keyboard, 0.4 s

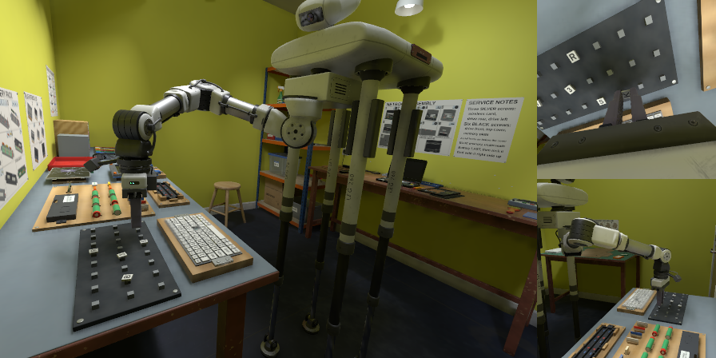R -298 243 550, 0 100 0, -44 0 90, 14. Base. Camera 284, 2 21 98, 100 -8 0

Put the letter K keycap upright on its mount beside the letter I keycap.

> d48 r6 w15 e29 x4
